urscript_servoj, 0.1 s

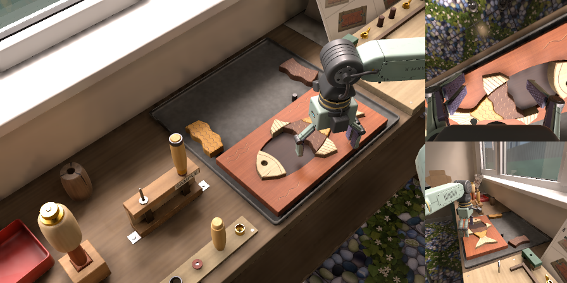R joints 58 96 -81 134 -79 93 80, 561 59 45, 0 0 -100, 6 100 0, 113. Torso joints 548. Base. Camera -25 446 876, 63 -14 -76, -29 -95 -7
servoj([1.0080, 1.6695, -1.4094, 2.3392, -1.3861, 1.6165, 1.4031])
rq_move(15)
set_torso([0.548])
set_base([0.000, 0.000, 0.0000])

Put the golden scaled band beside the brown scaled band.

rq_move(7)
